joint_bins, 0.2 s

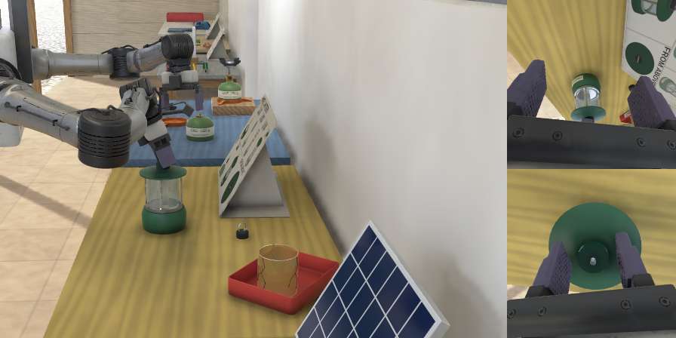R joints 76 54 -79 133 63 -89 -107, 436 -203 186, 36 3 -93, 8 -100 0, 52. L joints 83 27 -71 100 87 -97 131, 525 70 258, 4 -15 -99, 86 -49 11, 94. Torso joints 368. Base. Camera 231 -1813 643, 25 92 -29, 97 -26 1

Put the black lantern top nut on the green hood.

135 129 134 124 139 125 122 130 128 128 128 128 128 128 128 255 128 128 128 128
